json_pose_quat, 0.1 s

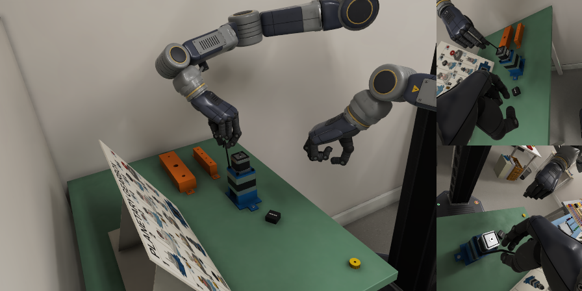R 516 -183 194, 0 -1 -100, -63 77 -1, 9, tips 15 35 125, 24 59 126, 7 59 125, -10 40 66, -21 39 60. L 359 18 171, 0 0 -100, -58 82 0, 7, tips 17 -32 106, 18 -63 108, 7 -43 74, -10 -40 66, -21 -39 59. Base. Camera 845 539 607, -35 -81 -47, -90 44 -9
{"right": {"position": [0.516, -0.183, 0.194], "rotation": [0.001, 0.337, -0.941, 0.003], "gripper": 0.009, "thumb": [0.015, 0.035, 0.125], "index": [0.024, 0.059, 0.126], "middle": [0.007, 0.059, 0.125], "ring": [-0.010, 0.040, 0.066], "little": [-0.021, 0.039, 0.060]}, "left": {"position": [0.359, 0.018, 0.171], "rotation": [0.000, 0.302, -0.953, 0.001], "gripper": 0.007, "thumb": [0.017, -0.032, 0.106], "index": [0.018, -0.063, 0.108], "middle": [0.007, -0.043, 0.074], "ring": [-0.010, -0.040, 0.066], "little": [-0.021, -0.039, 0.059]}, "base": [0.000, 0.000, 0.000]}

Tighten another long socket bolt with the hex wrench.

{"right": {"position": [0.518, -0.185, 0.194], "rotation": [-0.001, 0.122, -0.992, 0.004], "thumb": [0.015, 0.035, 0.124], "index": [0.024, 0.059, 0.125], "ring": [-0.010, 0.041, 0.065], "little": [-0.021, 0.040, 0.059]}, "left": {"position": [0.359, 0.018, 0.172], "index": [0.018, -0.062, 0.108], "little": [-0.021, -0.039, 0.058]}}
